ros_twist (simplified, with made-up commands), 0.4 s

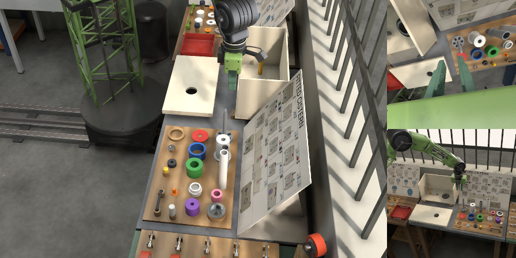R 962 -36 1014, 0 0 -100, 74 -67 0, 26. Base. Camera 1701 -682 1819, -58 39 -71, 58 82 -2

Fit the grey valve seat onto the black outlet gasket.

twist: {linear: {x: 0.021, y: -0.063, z: -0.095}, angular: {x: 0.00, y: 0.00, z: 0.55}}
gripper: {position: 0.027}
cmd_vel: {linear: {x: 0.000, y: 0.000}, angular: {z: 0.000}}
